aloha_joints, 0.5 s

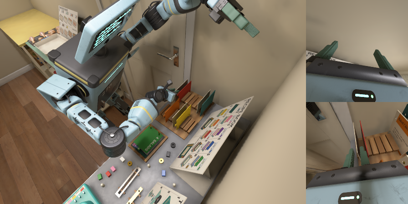R joints 112 19 -98 108 -131 29 37, 468 144 102, 24 82 -52, 96 -28 0, 18. L joints 155 2 -92 30 113 -50 32, 734 3 587, 77 -54 -34, -32 -78 54, 110. Torso joints 376. Base. Camera 711 -472 811, -36 53 -77, 89 44 -12
[2.709, 0.038, -1.610, 0.530, 1.977, -0.870, 0.563, 1.00, 1.959, 0.327, -1.708, 1.890, -2.281, 0.501, 0.647, 0.17, 0.376, 0.000, 0.000, 0.000]

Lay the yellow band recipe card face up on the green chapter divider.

[2.709, 0.038, -1.610, 0.530, 1.977, -0.870, 0.564, 1.00, 1.960, 0.327, -1.711, 1.883, -2.276, 0.495, 0.641, 0.01, 0.376, 0.000, 0.000, 0.000]
